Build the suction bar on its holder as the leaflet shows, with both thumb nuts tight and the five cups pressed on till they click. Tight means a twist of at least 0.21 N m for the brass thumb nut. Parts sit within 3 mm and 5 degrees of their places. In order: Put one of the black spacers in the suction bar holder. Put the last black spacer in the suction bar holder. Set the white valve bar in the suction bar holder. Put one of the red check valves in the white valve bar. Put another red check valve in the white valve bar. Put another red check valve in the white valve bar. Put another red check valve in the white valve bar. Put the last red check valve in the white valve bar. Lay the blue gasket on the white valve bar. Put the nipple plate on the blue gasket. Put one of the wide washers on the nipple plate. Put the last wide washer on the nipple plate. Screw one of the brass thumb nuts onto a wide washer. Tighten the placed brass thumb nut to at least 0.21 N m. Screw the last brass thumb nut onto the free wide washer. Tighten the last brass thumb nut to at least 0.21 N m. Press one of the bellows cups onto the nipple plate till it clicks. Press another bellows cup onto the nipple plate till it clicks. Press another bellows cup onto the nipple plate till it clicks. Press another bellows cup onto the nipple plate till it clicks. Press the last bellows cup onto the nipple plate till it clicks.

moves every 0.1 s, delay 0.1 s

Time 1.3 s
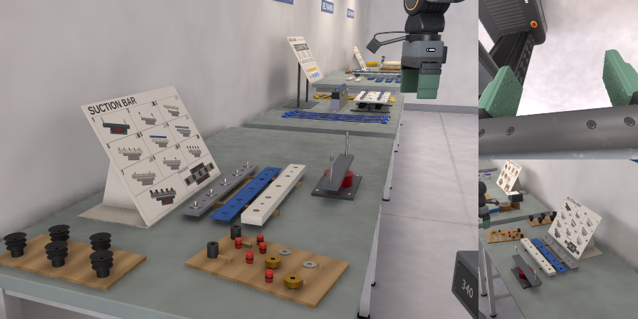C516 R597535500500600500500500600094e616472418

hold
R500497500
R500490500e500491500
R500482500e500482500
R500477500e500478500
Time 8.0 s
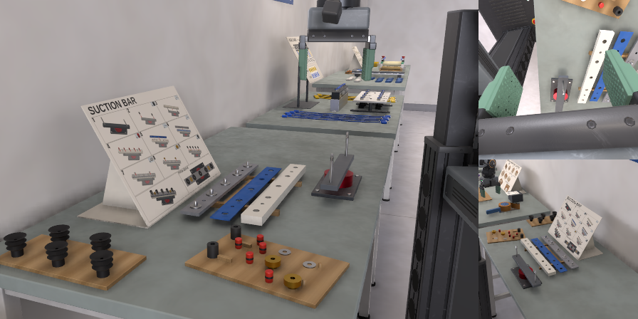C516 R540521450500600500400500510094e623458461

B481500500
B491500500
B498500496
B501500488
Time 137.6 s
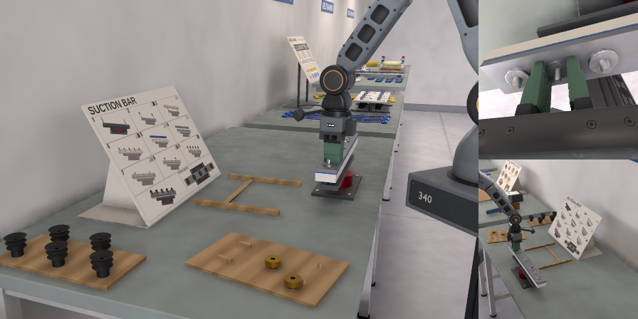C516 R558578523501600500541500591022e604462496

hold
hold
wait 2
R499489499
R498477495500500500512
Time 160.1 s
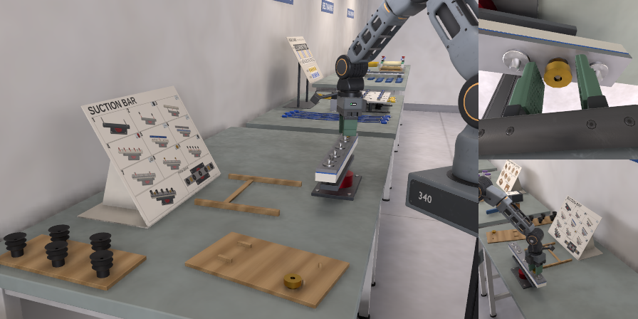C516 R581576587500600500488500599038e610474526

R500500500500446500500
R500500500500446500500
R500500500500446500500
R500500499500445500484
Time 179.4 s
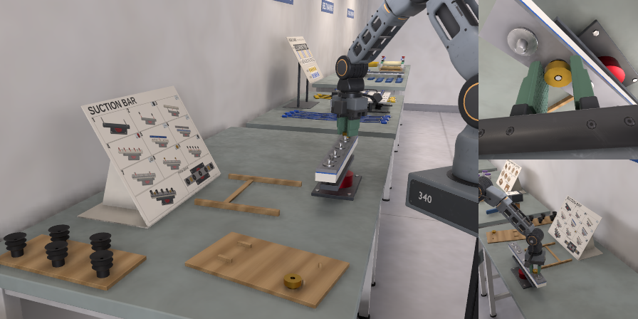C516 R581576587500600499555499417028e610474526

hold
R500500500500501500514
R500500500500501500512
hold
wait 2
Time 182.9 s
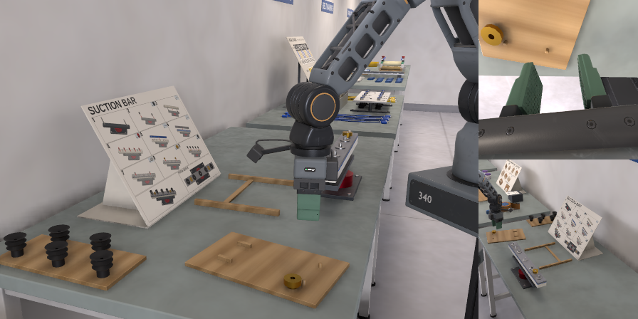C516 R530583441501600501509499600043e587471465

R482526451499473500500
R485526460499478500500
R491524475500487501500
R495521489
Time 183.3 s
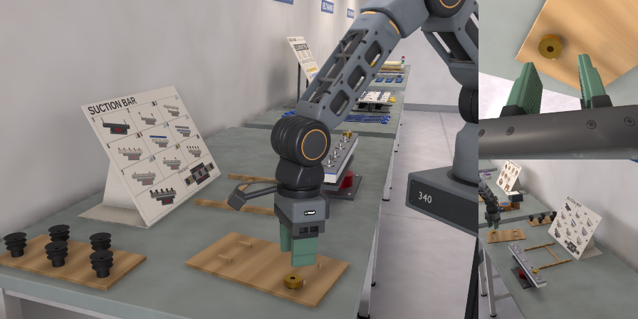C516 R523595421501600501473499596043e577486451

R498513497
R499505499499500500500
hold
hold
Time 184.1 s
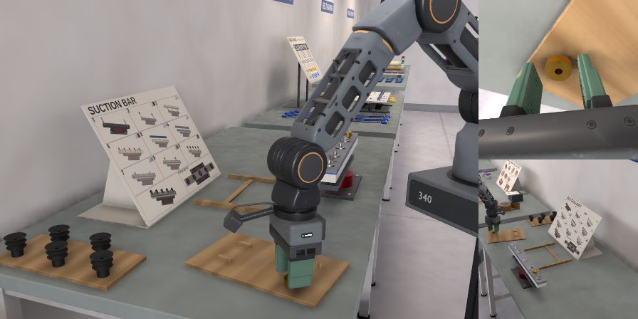C516 R522601421500600501472500596043e575490450

R500505500
hold
hold
R500500500500500500460
R500501500500500500460
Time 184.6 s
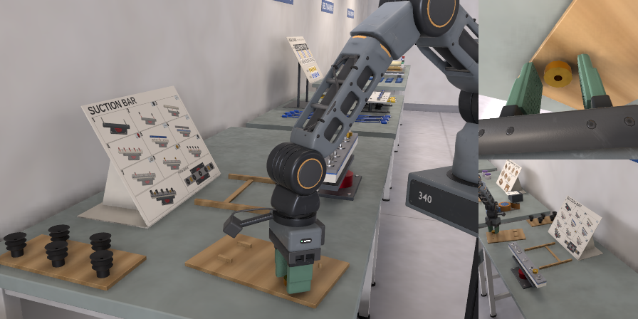C516 R522603421500600501473499596043e574491449

R500500500500500500460
hold
R500500500500500500460
R500500500500500500467
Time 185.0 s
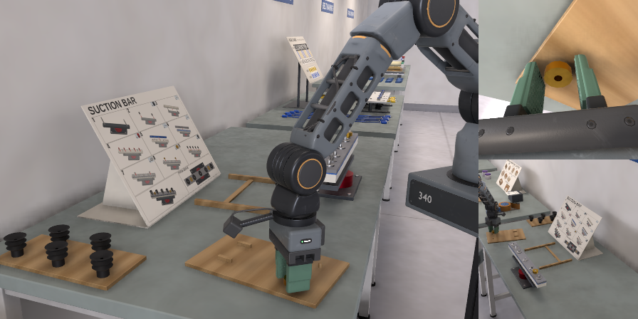C516 R522603421500600501473499596033e574492449

hold
hold
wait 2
R500488501
R501476504500498500500
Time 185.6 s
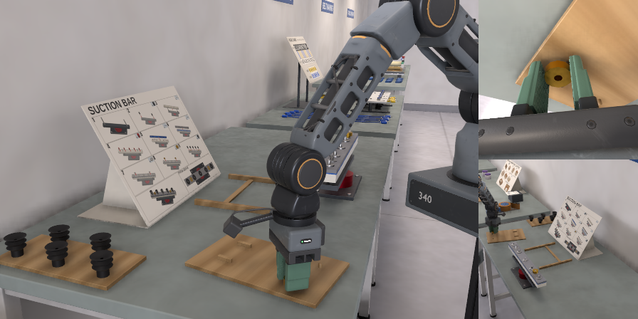C516 R522603421500600501473499596027e574492449

R505471515500491500500
R510473529500483500500
R514475543500476500500
R518477551500472499500
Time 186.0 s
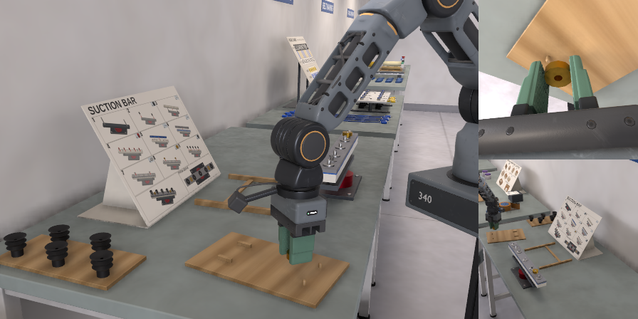C516 R524592427500600500460500592027e579482455

R519479555501470499500
R519480555501470500500
R519480556500468500500
R519480556500467499500
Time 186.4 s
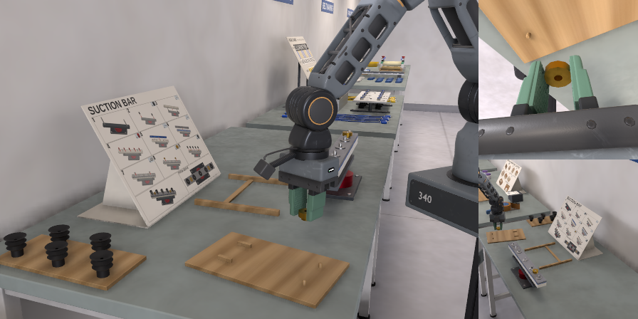C516 R532582450500600500425500567027e588470467

R519481555501466499500
R520482556501466500500
R520482556501466500500
R519483557501466500500
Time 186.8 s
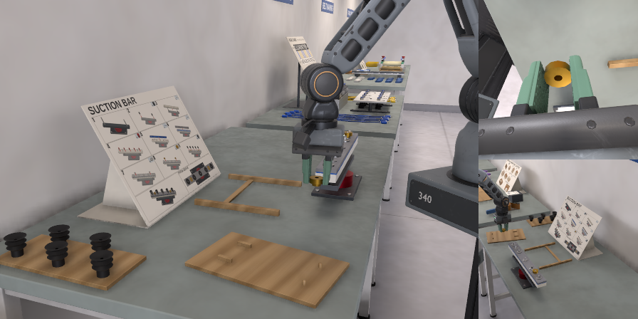C516 R540574474500600500403500522027e599463479

R519485557501468500500
R519486557501470499500
R520487559501469499500
R519489557501469500500
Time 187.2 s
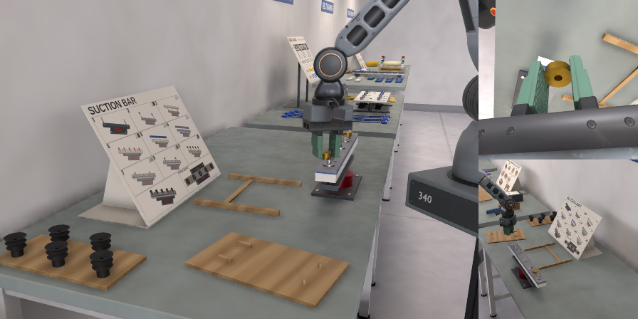C516 R549567499500600500403500474027e609459486

R517494551501471500500
R514501542501475500500
R508509526500486499500
R504514513500495499500
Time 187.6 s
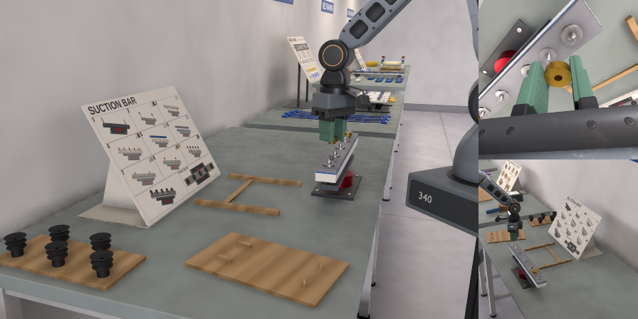C516 R556565520500600500422500437027e613459491

R501511504501499500500
hold
hold
hold
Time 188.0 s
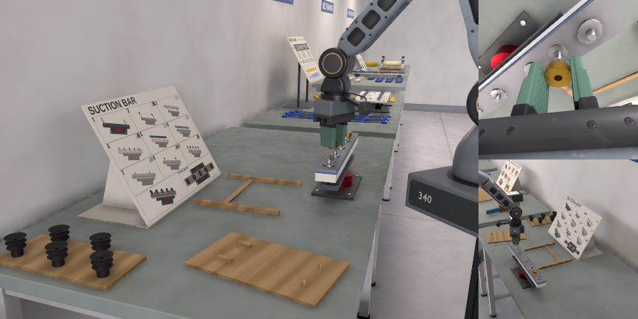C516 R557569523501600500425500434027e610460493

R499500500
hold
hold
R500502500
R500505500
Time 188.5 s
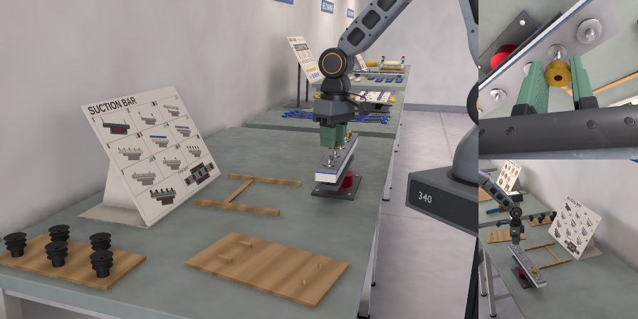C516 R557569523500600500425500434027e610460493

R500506500
R500506500
R500505500
R500505500
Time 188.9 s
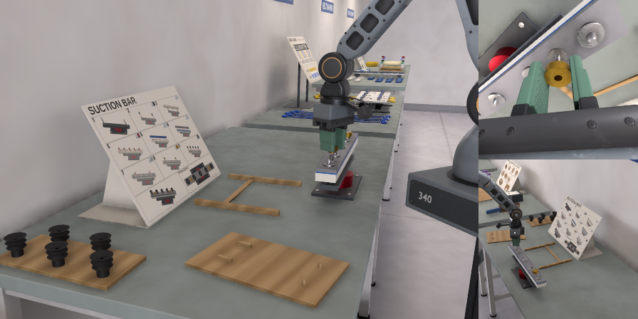C516 R557572523501600500425500434027e608460494

R500505500
R500506500
R500506500
R500505500
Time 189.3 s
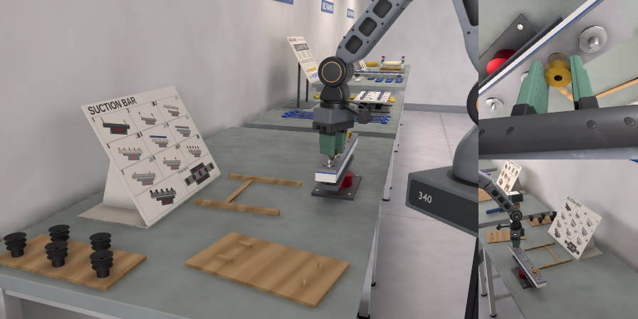C516 R557574523501600500425500434027e607461495

R500505500
hold
R500500500
hold
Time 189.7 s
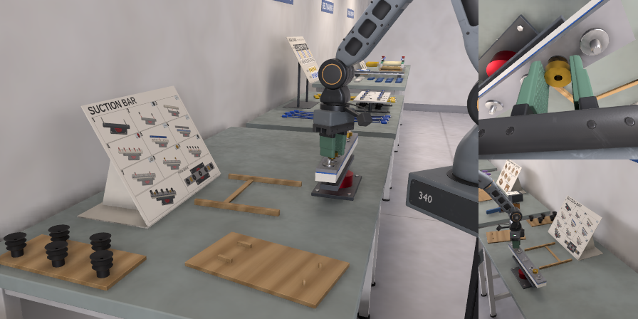C516 R557575523501600500425501434027e606461495

hold
hold
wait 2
R499500500500522500504
R499500500500545500500
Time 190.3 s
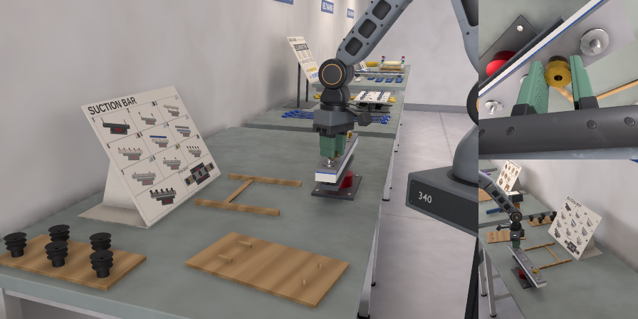C516 R557575523501600500422500437027e606461495

R499500500500553500500
R499500500500554500500
R499500500500554500500
R499500500500555500500
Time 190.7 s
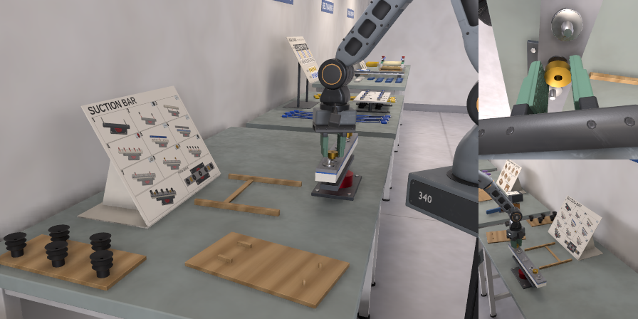C516 R557575523501600500402501520027e606461495

R499500500500554500500
R499500500500555500500
R499500500500554500500
R499500500500554500500
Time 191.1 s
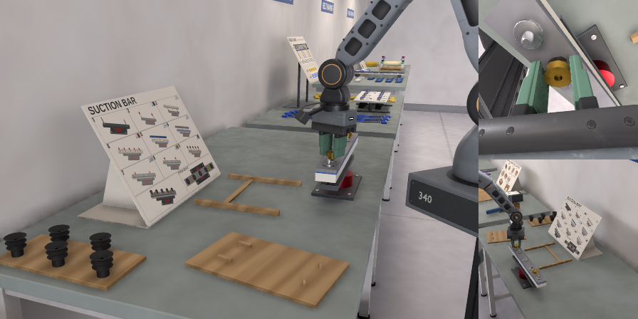C516 R557575523501600500439501579027e606461495

R499500500500555500500
R499500500500555500500
R499500500500554500500
R500500500500554500500
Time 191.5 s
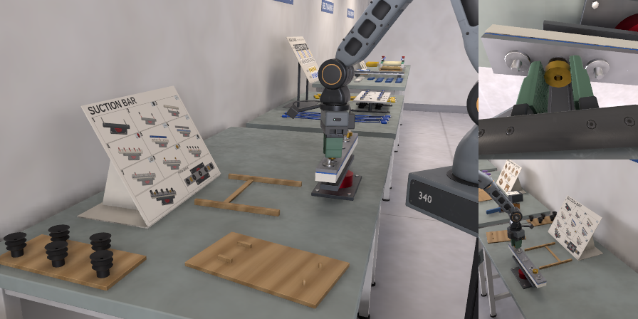C516 R557575523501600500515500599027e606461495

R500500500500554500500
R499500500500554500500
R499500500500554500500
R499500500500554500500
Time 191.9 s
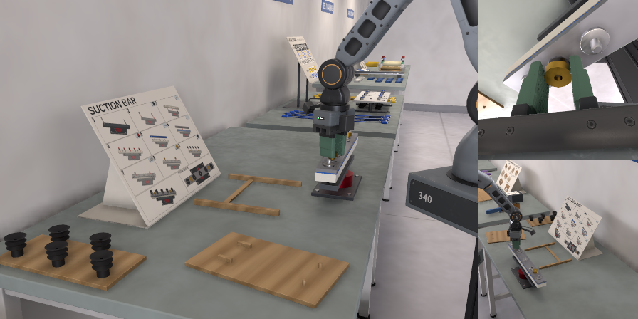C516 R557575523501600500582500558027e606461495

R499500500500555500500
R499500500501554500500
R500500500501554500500
R500500500500553500500
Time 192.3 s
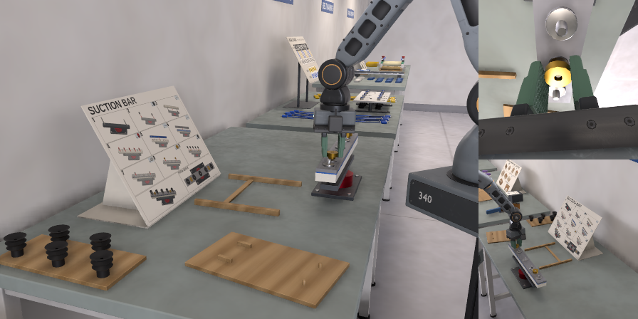C516 R557575523500600500596500471027e606461495

R499500500500554500500
R499500500500554500500
R499500500500554500500
R499500500500554500514
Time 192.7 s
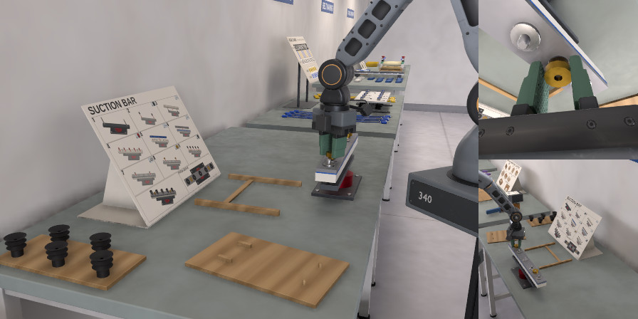C516 R557575523501600500553500415027e606461495

R499500500500554500511
R499500500500550500500
R499500500500531500500
R500500500500511500500
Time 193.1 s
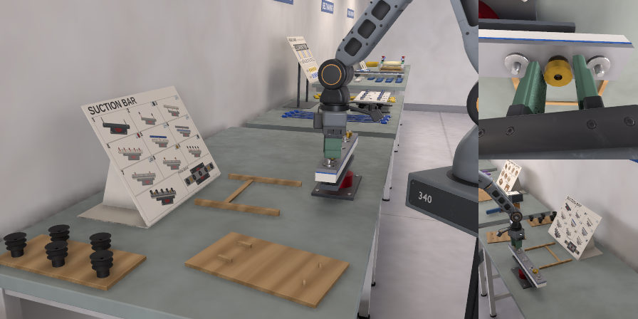C516 R557575523501600500482500402038e606461495

hold
hold
hold
hold
R500500500500478500500
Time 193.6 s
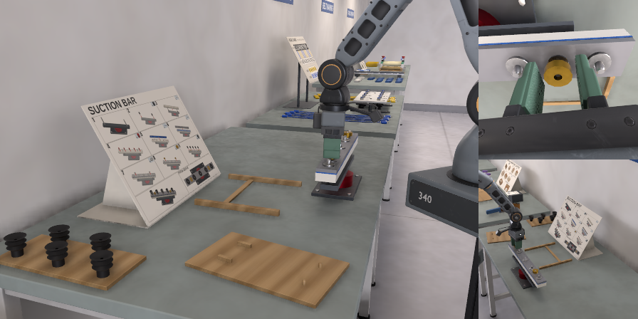C516 R557575523500600500478500403038e606461495

R500500500500455500500
R500500500500446500500
R500500500500446500500
R500500500500446500500
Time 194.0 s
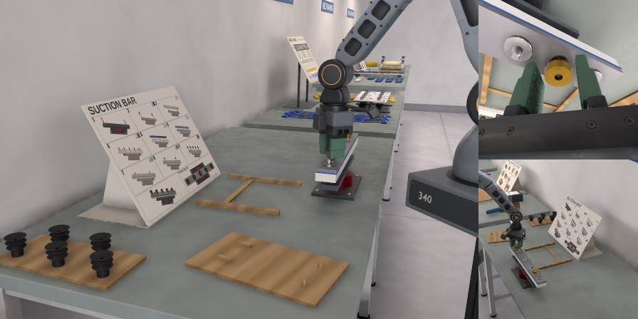C516 R557575523500600500549500413038e606461495

R500500500500446500500
R500500500500446500500
R500500500500445500500
R500500500500445500500
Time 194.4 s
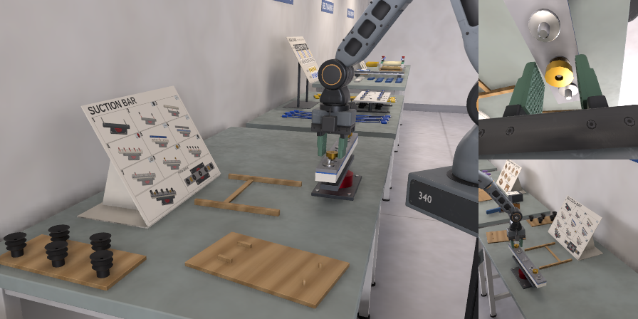C516 R557575523500600500594500466038e606461495

R500500500500446500500
R500500500500445500500
R500500500500445500500
R500500500500446500500
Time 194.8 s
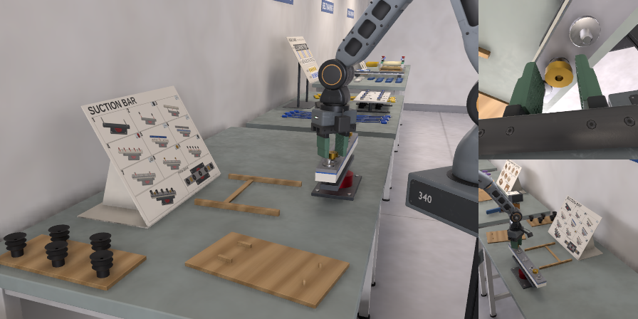C516 R557575523500600500589500545038e606461495

R500500500500446499500
R500500500500445499500
R500500500500446500500
R500500500500446500500
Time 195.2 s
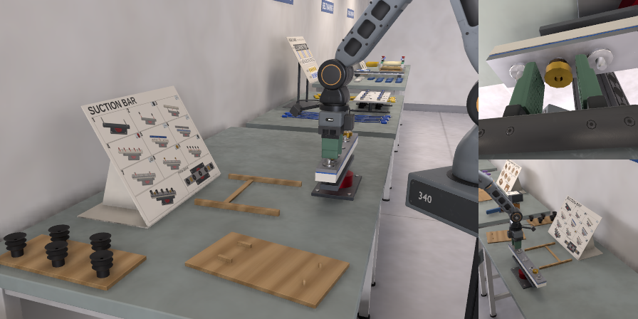C516 R557575523501600500528500596038e606461495

R500500500500446500500
R500500500500445500500
R500500500500445500500
R500500500500446500500
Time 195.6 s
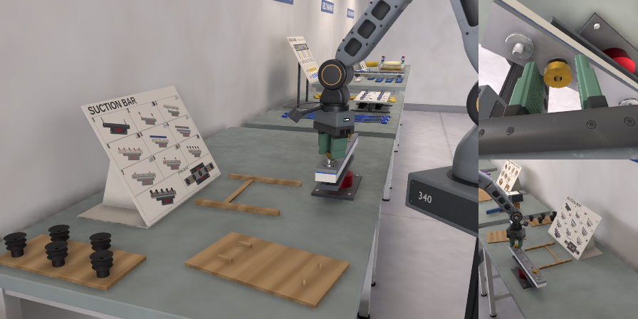C516 R557575523500600500449500586038e606461495

R500500500500446500500
R500500500500446500500
R500500500500446500500
R500500500500446500500
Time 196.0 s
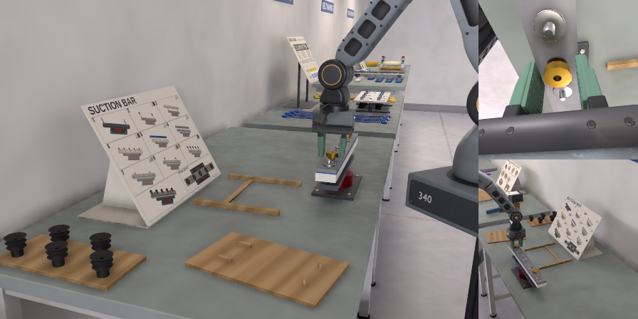C516 R557575523500600500402500522038e606461495

R500500500500445500484
R500500500500446500500
R500500500500450500500
R500500500500468500500
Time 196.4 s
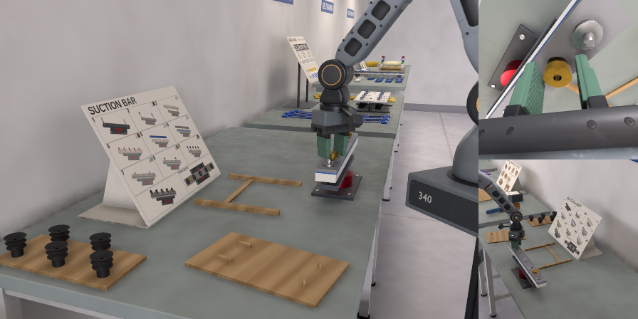C516 R557575523500600500417500444038e606461495

hold
hold
R500500499500500500500
R500500499500500500493
R500500499500500500504
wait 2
R500500500500523500500
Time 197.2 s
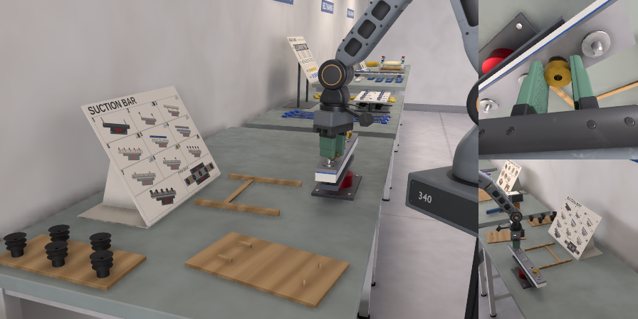C516 R557575523501600500429500430027e606461495

R500500500500546500500
R500500499500554500500
R500500499500554500500
R500500499500554500500
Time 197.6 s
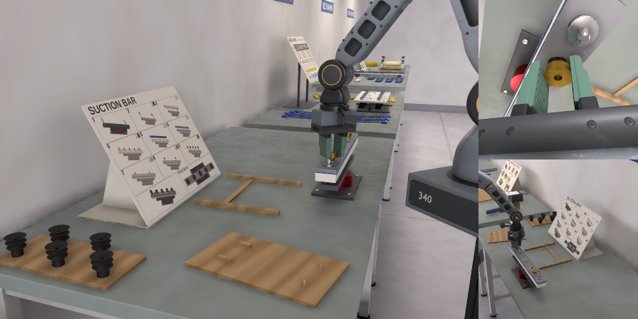C516 R557575523501600500403501476027e606461495

R500500499500554500500
R499500499500554500500
R499500499500555500500
R499500499500555500500
